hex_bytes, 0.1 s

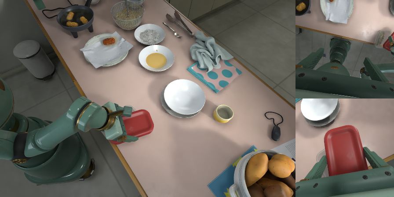R -61 581 229, 49 85 19, 33 2 -94, 97. L -332 274 512, 0 100 0, 58 0 -81, 110. Camera 697, 0 86 51, 100 -1 0

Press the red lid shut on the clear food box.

7C67827E284684373335A800800800800800800000
